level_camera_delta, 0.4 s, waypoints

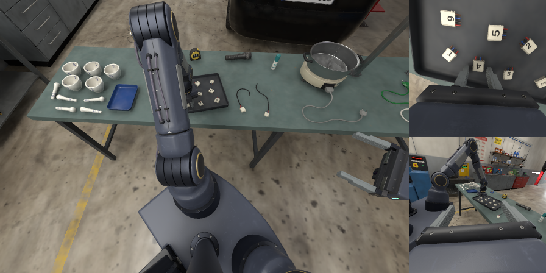R 384 402 159, -83 7 55, 53 -19 83, 110. L -93 701 559, 0 100 1, 92 0 40, 41. Camera 717, 0 88 47, 100 0 0

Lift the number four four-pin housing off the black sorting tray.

R500500500500500500500 L499500502500500500460
